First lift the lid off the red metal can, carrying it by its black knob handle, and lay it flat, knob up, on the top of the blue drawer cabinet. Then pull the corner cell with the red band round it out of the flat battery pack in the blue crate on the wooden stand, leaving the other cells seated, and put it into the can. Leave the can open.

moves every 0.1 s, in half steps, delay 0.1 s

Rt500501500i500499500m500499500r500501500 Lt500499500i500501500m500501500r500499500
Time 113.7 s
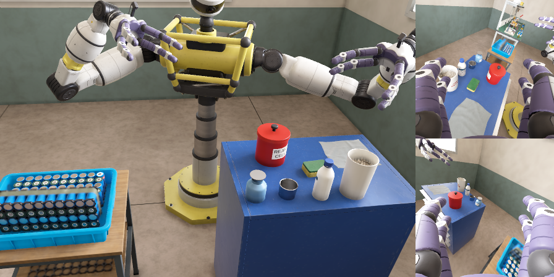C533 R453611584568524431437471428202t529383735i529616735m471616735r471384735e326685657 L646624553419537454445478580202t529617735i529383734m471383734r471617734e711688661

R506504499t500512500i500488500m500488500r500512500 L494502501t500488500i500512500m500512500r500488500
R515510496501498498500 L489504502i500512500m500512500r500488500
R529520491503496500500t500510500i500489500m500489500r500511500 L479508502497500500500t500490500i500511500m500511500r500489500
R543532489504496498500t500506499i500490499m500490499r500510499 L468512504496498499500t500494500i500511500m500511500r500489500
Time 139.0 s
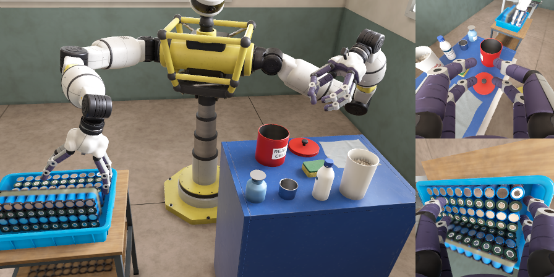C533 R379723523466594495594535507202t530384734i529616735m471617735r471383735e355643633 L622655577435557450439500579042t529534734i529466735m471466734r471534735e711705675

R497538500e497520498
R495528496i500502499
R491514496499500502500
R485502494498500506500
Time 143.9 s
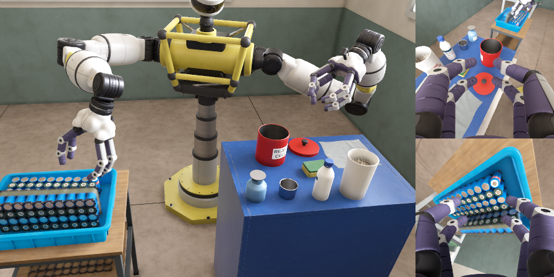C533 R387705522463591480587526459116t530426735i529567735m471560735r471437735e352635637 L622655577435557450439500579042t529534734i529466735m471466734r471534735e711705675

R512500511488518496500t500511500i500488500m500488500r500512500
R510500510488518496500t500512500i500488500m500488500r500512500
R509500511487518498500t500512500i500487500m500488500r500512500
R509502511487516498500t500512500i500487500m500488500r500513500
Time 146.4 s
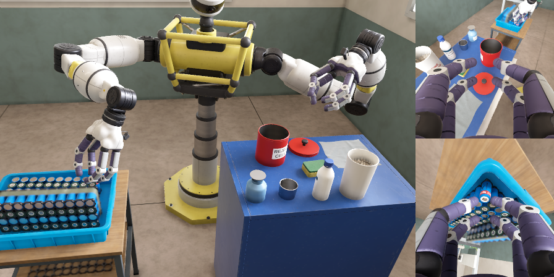C533 R391720527460587471573512433030t530472734i529528734m471527735r471472735e346643639 L622655577435557450439500579042t529534734i529466735m471466734r471534735e711705675

R500518500
R500514500
R500508500
R502504501
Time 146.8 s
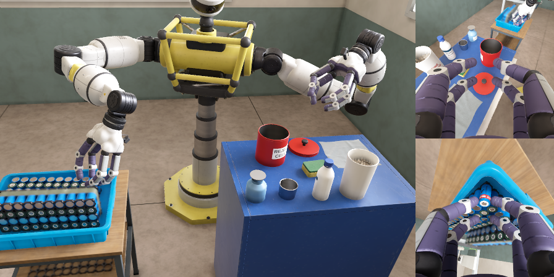C533 R391724526460587471573512433030t530472734i529528734m471527735r471472735e346645638 L622655577435557450439500579042t529534734i529466735m471466734r471534735e711705675

hold
hold
hold
Ri500495500m500495500r500505500
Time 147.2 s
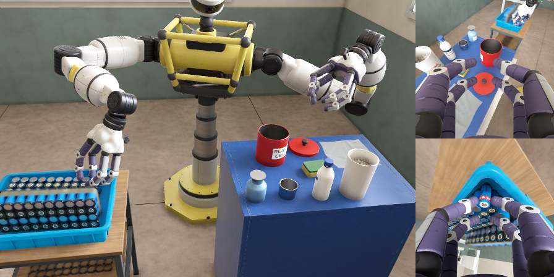C533 R391724527460587471573512433030t530472734i529528734m471527735r471472735e346645639 L622655577435557450439500579042t529534734i529466735m471466734r471534735e711705675

hold
Ri500495500m500495500r500505500
Ri500499500m500499500r500501500
Rt500508497i500490496m500491496r500509496
Rt500515495i500480492m500482492r500519492
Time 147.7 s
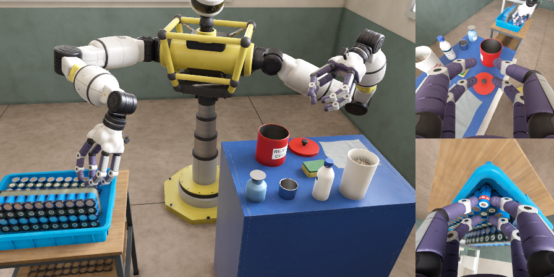C533 R391724527460587471573512433028t530471735i529525735m471522735r471477735e346645639 L622655577435557450439500579042t529534734i529466735m471466734r471534735e711705675

Rt500520492i500473488m500476489r500525489
Rt500518493r500517492
Rt500518493i500472488m500486494r500514494
Ri500472489
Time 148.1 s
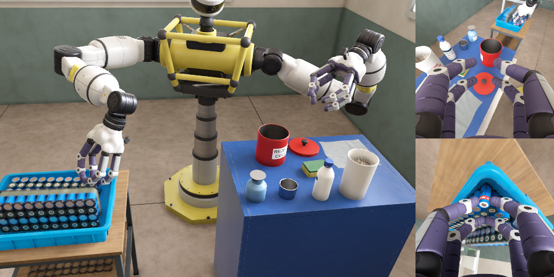C533 R391725527460587471573512433024t530474734i529524734m471510729r471490729e346645639 L622655577435557450439500579042t529534734i529466735m471466734r471534735e711705675

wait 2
R500496500
R500494500
R500488500
R500484500
R500476500
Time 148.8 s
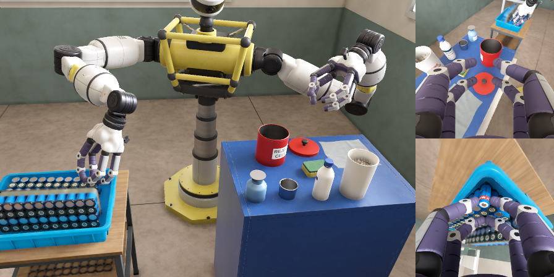C533 R391724527460587471573512433024t530474734i529524734m471510729r471490729e346644639 L622655577435557450439500579042t529534734i529466735m471466734r471534735e711705675

R500468500e503478502
R500454500
R500440500
R500430500
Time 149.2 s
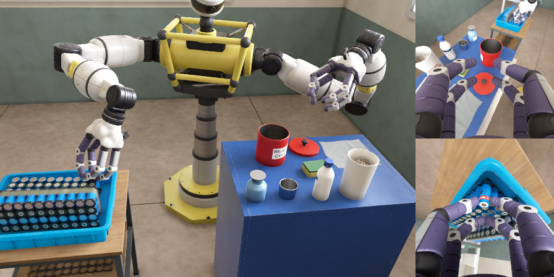C533 R391717526460587471574512433024t530474734i529524734m471510729r471490729e346641639 L622655577435557450439500579042t529534734i529466735m471466734r471534735e711705674

R500424500
R500434500e508468503
R500452500e508470503
R501478498e504488501
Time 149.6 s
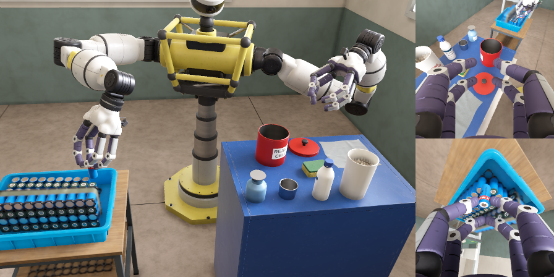C533 R391702527460587471574511433024t530474734i529524734m471510729r471490729e347634640 L622655577435557450439500579042t529534734i529466735m471466734r471534735e711705674

R501494498e503498500
hold
hold
R510492503500498500500
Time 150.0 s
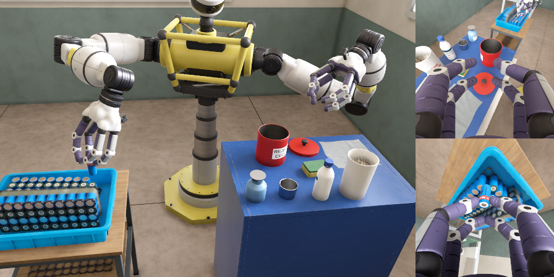C533 R391700526460587471574512433024t530474734i529524734m471510729r471490729e348633640 L622655577435557450439500579042t529534734i529466735m471466734r471534735e711705674

R524486505500494500500
R545476506497486500500
R564466507497482500500
R577458509497478500500e517472497
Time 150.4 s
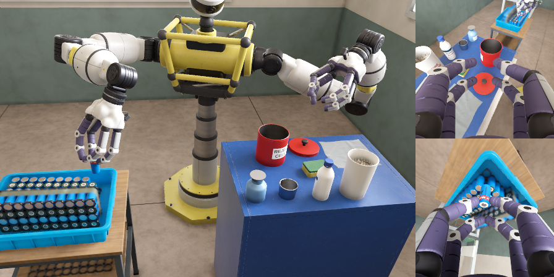C533 R394698527461587470576511435024t530474734i529524734m471510729r471490729e348632640 L622655577435557450439500579042t529534734i529466735m471466734r471534735e711705674

R586452510498474499500
R592450512498474499500
R595450512498474499500
R593452511498472499500
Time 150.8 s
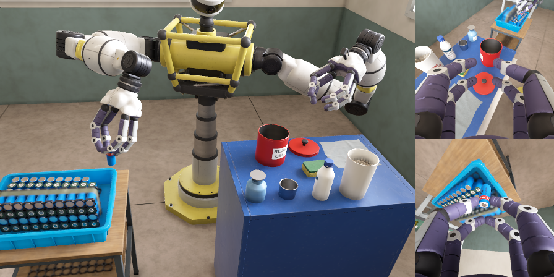C533 R414687529468586460587510451024t530474734i529524734m471510729r471490729e353626639 L622655577435557450439500579042t529534734i529466735m471466734r471534735e711705675

R593450511498472499500e526472494
R592450512498472499500e526472494
R596448510497472498500e529472494
R593450511497472498500
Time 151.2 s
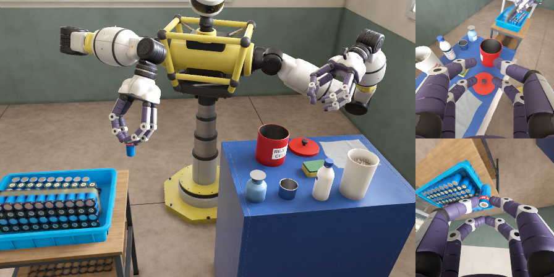C533 R434677531476585453595510470024t530474734i529524734m471510729r471490729e359621637 L622655577435558450439500579042t529534734i529466735m471466734r471534735e711705674

R593452511498472499500
R593450511497472498500
R593448511497472498500
R593448511496472499500e535478493
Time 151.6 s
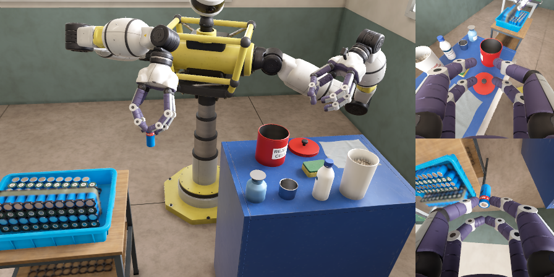C533 R455666533486584448599509489024t530474734i529524734m471510729r471490729e366616635 L622655577435558450439500579042t529534734i529466735m471466734r471534735e711705674

R595450509496472499500e537478493
R595452509497472498500e537480493
R592452510497472498500
R593456511496472499500
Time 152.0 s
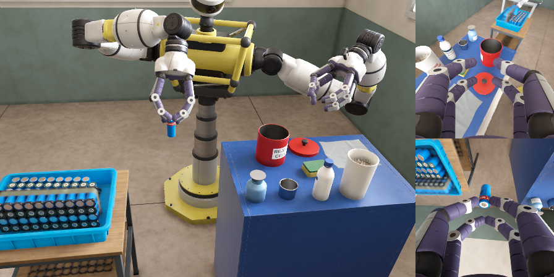C533 R475656535497583445599510509024t530474734i529524734m471510729r471490729e375612633 L622655577435558450439500579042t529534734i529466735m471466734r471534735e711705675

R593464511496472499500
R595476509497472498500e535498489
R593486508495472496500e534502487
R593496508494472498500e532508486
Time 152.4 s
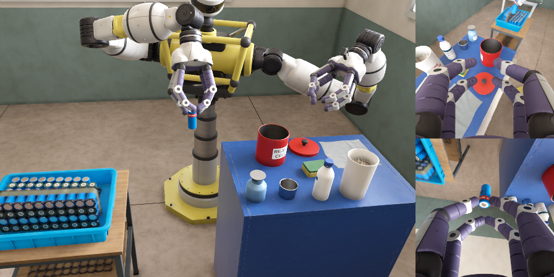C533 R496648538508582444595510529024t530474734i529524734m471510729r471490729e385610631 L622655577435558450439500579042t529534734i529466735m471466734r471534735e711705675

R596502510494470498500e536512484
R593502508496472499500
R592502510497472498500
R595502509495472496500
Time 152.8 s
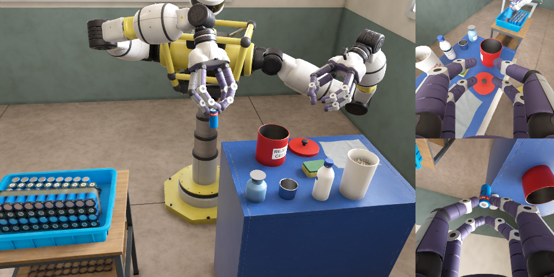C533 R516647540519581445588511547024t530474734i529524734m471510729r471490729e394611628 L622655577435558450439500579042t529534734i529466735m471466734r471534735e711705675

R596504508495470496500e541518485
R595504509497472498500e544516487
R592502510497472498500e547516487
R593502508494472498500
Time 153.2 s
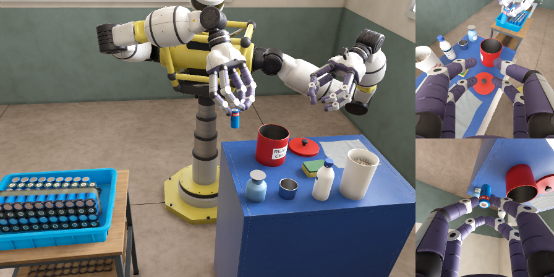C533 R534648542530580448577512562024t530474734i529524734m471510729r471490729e405614624 L622655577435558450439500579042t529534734i529466735m471466734r471534735e711705674

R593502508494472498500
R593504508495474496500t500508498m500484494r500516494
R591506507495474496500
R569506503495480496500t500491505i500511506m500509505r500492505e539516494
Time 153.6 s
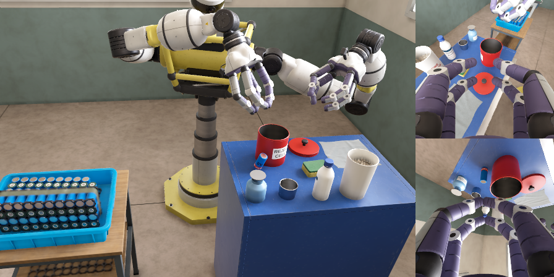C533 R557648544541579454561513578000t530486730i529507728m471510729r471490730e418618622 L622655577435558450439500579042t529534734i529466735m471466734r471534735e711705675

R534502500t500498502i500502502m500498500r500502500
R503500500497498498500t500495504i500512506m500509504r500491504
Ri500508503
R498500499
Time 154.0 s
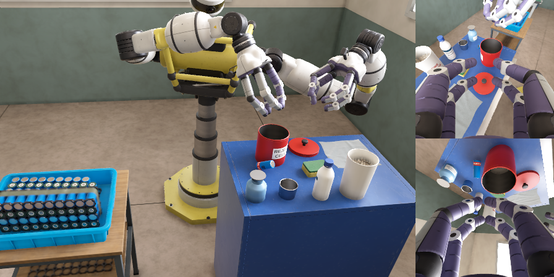C533 R566649545545578457554514583004t530483733i529512732m471513732r471488732e424619621 L622655577435558450439500579042t529534734i529466735m471466734r471534735e711705675

Rt500499500
Rm500501500r500499500
hold
R497500500t500492500i500508500m500508500r500492500 L498500499
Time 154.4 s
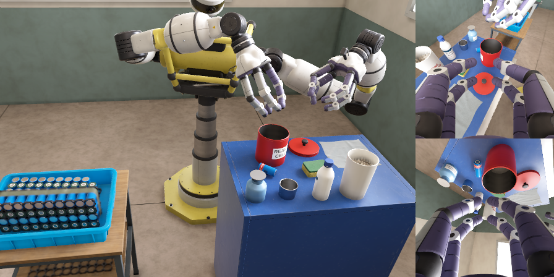C533 R566649545546578457554514583013t530480734i529519735m471519735r471481735e423620621 L622655577435557450439500579042t529534734i529466735m471466734r471534735e711705675

R486502502t500480500i500520500m500520500r500480500 L495500494503496500500
R469502505498500499500t500479500i500522500m500522500r500478500 L488500486508490499500
R443502508496500495500 L479500478512484497500
R423504511496500495500t500494500 L471500469515478496500
